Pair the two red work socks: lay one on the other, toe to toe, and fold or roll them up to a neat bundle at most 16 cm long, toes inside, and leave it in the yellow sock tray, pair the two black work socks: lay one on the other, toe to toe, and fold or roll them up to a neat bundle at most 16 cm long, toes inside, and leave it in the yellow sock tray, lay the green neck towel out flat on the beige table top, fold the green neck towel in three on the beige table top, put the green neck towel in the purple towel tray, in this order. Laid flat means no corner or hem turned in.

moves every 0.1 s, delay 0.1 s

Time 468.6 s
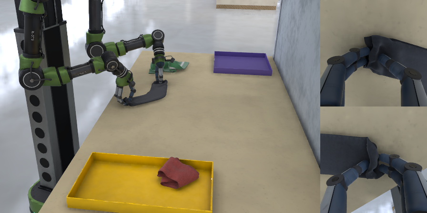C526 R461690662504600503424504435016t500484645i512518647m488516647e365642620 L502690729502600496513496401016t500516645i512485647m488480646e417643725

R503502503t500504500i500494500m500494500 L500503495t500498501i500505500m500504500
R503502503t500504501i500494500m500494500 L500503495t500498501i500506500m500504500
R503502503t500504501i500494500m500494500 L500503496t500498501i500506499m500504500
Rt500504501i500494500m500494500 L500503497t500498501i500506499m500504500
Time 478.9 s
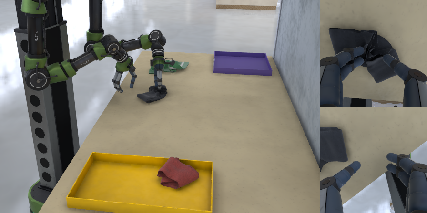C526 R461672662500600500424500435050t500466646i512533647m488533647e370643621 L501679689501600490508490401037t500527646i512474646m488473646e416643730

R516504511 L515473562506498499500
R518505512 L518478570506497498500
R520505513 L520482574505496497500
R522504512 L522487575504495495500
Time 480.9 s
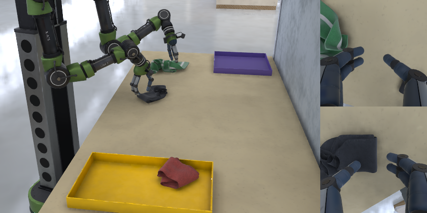C526 R480682672500600500424500435050t500466646i512533647m488533647e388643629 L524665752520598501524496403037t500527646i512474646m488473646e436643733

R499521500t500504500i500496500m500496500
R500512501t500505500i500495500m500495500
R501506501t500505500i500495500m500495500
R500505501t500504500i500495500m500495500
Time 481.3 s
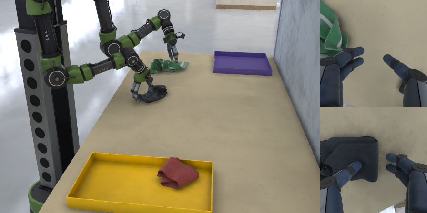C526 R480689672501600500424501435045t500469645i512530647m488530647e387643628 L523665751520598501524496403037t500527646i512474646m488473646e436643733

R501505501t500504501i500495500m500495500
R501505502t500504501i500495500m500495500
R501504502t500504501i500495500m500495500
R501505502t500504501i500495500m500495500
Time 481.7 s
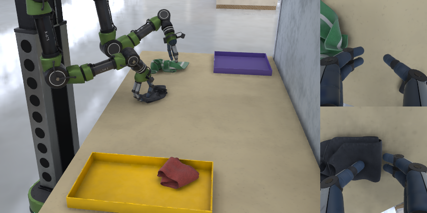C526 R482689673502600501424502435034t500474645i512525647m488525647e388643628 L523665751520598501524496403037t500527646i512474646m488473646e436643733

R501505502t500504501i500495500m500495500
R501505502t500503501i500495500m500494500
R501505502t500503501i500495500m500494500
R501505501t500503501i500495500m500494500
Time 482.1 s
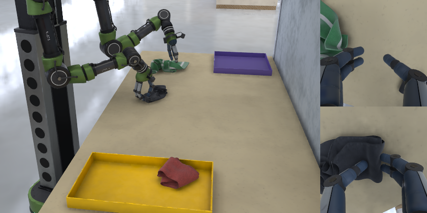C526 R483689674502600501424502435022t500481645i512519647m488519647e390643629 L523665751520598501524496403037t500527646i512474646m488473646e436643733

R501505502t500503501i500495500m500494500
R501504502t500503501i500494500m500494500
R501504502t500502501i500494500m500494500
R501504502t500502501i500494499m500494499
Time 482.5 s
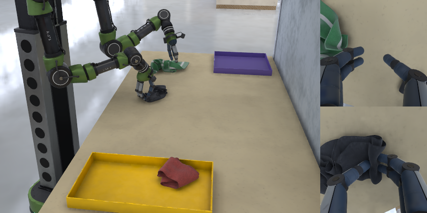C526 R484689675501600501424502435011t500486644i512515647m488513647e391643630 L523665751520598501524496403037t500527646i512474646m488473646e436643733

R501505502t500502501i500493499m500493499
Rt500502501i500493499m500493499
R500504501t500500501i500493499m500493499
Rt500497501i500492499m500495499
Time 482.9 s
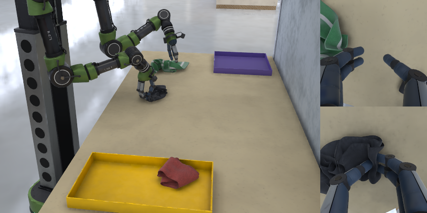C526 R485689676501600501424501435004t500490644i512511648m488510648e392643630 L523665751520598501524496403037t500527646i512474646m488473646e436643733

Rt500501500i500494498m500494498
Rt500510496i500488494m500487494 L499500500
Rt500518491i500482491m500481491
Rt500521489i500481490m500480489
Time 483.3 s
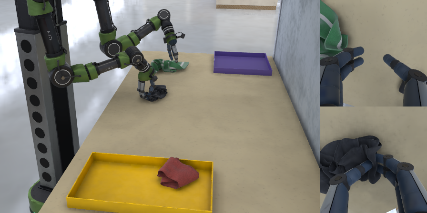C526 R485689676501600500424501435002t500490644i512509648m488508648e393643631 L523665751520598501524496403037t500527646i512474646m488473646e436643733

hold
R499498500m500481490
R501491501
R503482502
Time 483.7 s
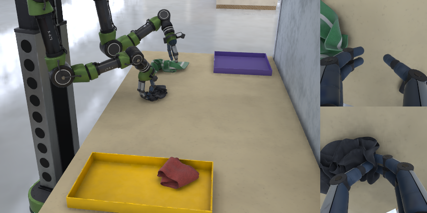C526 R486689677501600500424501435000t500491643i512507646m488506647e393643631 L523665752520598501524496403037t500527646i512474646m488473646e436643733

R505474503
R504473503
R503477503t500518491
R501486502
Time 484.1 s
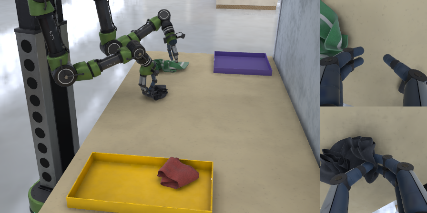C526 R487682678500600500424500435000t500492643i512507646m488506647e396643632 L523665752520598501524496403037t500527646i512474646m488473646e436643733

R500493500
hold
hold
hold
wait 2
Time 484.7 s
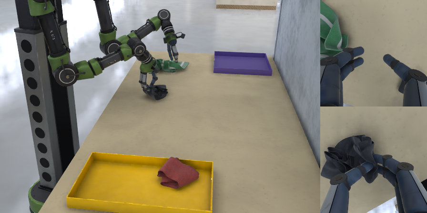C526 R488679678500600500424500435000t500491643i512507646m488506647e397642632 L523665752520598501524496403037t500527646i512474646m488473646e436643733

R501495506500494500500
R504489513499487500500
R508482524498478501500
R512479532496471502500
R516481538493467504500
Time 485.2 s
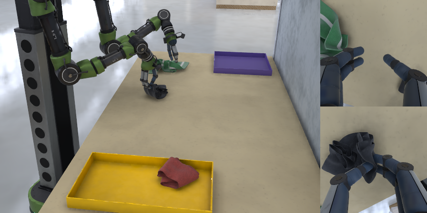C526 R489676681500600499433499426000t500492643i512507646m488506647e401641634 L523665752520598501524496403037t500527646i512474646m488473646e436643733

R519487541489466506500
R519498540485467506500
R518507538484470505500
R514517531485476504500
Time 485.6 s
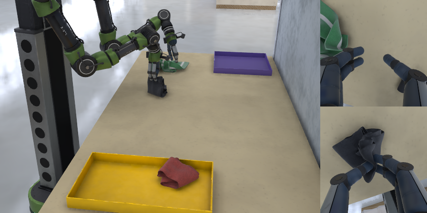C526 R496672694496599487466486407000t500492643i512507646m488506647e418635645 L523665752520598501524496403037t500527646i512474646m488473646e436643733

R510522523488482502500
R505522514492489501500
R502518507496494500500m500482491
Rt500509495i500492495m500492494
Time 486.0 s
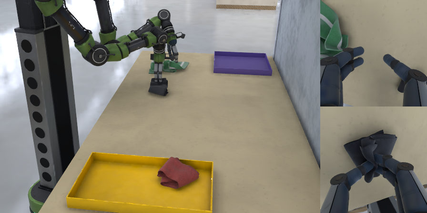C526 R500679703497595470490470405000t500492643i512507646m488506647e428627656 L523665752520598501524496403037t500527646i512474646m488473646e436643733

R500504500t500491501i500510499m500510499
Rt500479502i500519500m500518500
Rt500476503i500522501m500522501
Ri500518501m500518501
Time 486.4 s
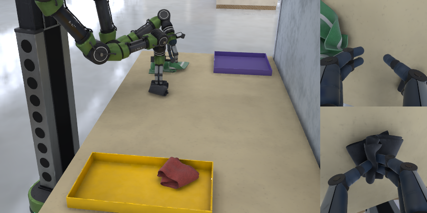C526 R501681704498595469492469405012t500485644i512514645m488513646e428626657 L523665752520598501524496403037t500527646i512474646m488473646e436643733

Rt500493500i500509500m500510500
Rt500499500i500503500
R498499500t500497500i500504500m500504500
R499497504501500500500t500491500i500509500m500509500
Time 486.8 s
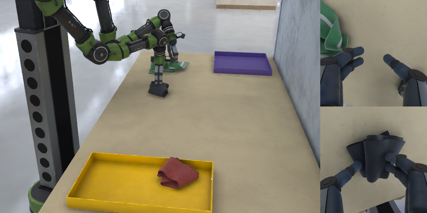C526 R501682704498595469492469405045t500469645i512530646m488530647e428626657 L523665752520598501524496403037t500527646i512474646m488473646e436643733

R499493508502502500500
R499484512506507499500t500494500
R499477513509512498500
R499474510511515498500
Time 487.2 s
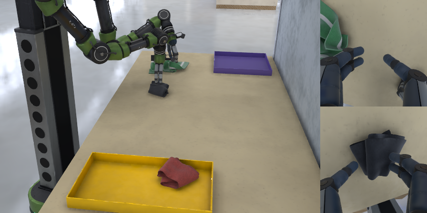C526 R501680706497596471490471405060t500461645i512538647m488538647e429625657 L523665752520598501524496403037t500527646i512474646m488473646e436643733

R499475506511515498500
R499483503508511499500
hold
R498497500
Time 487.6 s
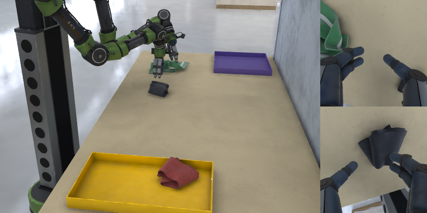C526 R501672709496599484473483405062t500460645i512539646m488538647e427627655 L523665752520598501524496403037t500527646i512474646m488473646e436643733

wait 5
R499499499
hold
hold
R500507499t500498500i500502500m500502500
